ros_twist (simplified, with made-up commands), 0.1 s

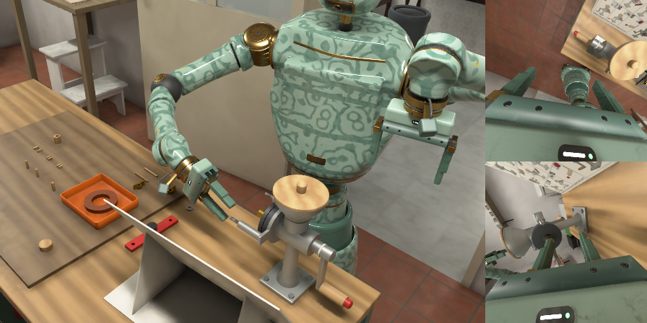R 550 -95 136, 24 90 -37, -10 -36 -93, 48. L 528 266 379, 0 0 -100, 0 -100 0, 110. Base. Camera 1316 300 879, -74 -35 -57, -45 89 4

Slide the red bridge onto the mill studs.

right_twist: {linear: {x: 0.036, y: -0.124, z: -0.045}, angular: {x: -0.69, y: 0.19, z: -0.01}}
right_gripper: {position: 0.048}
left_twist: {linear: {x: 0.000, y: 0.000, z: 0.000}, angular: {x: 0.00, y: 0.00, z: 0.00}}
left_gripper: {position: 0.110}
cmd_vel: {linear: {x: 0.000, y: 0.000}, angular: {z: 0.00}}
